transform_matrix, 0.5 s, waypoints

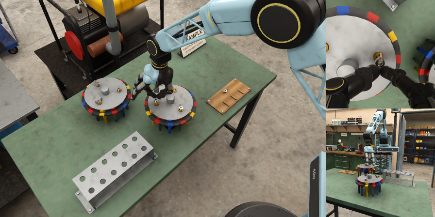R 767 -257 198, 8 2 -100, 97 23 9, 0, tips 0 -13 175, 30 95 177, 0 9 177, -30 95 176. Base. Camera 499 382 1036, 21 -56 -80, -94 -35 0
matrix: -0.227 0.970 0.085 0.767 0.974 0.226 0.017 -0.257 -0.003 0.086 -0.996 0.198; gripper: 0.000; thumb: 0.000 -0.013 0.175; index: 0.030 0.095 0.177; middle: 0.000 0.009 0.177; ring: -0.030 0.095 0.176
base: 0.000 0.000 0.000

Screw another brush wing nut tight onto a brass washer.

matrix: -0.224 0.971 0.080 0.767 0.975 0.224 0.016 -0.256 -0.002 0.082 -0.997 0.186; thumb: 0.000 -0.006 0.172; middle: 0.000 -0.004 0.172
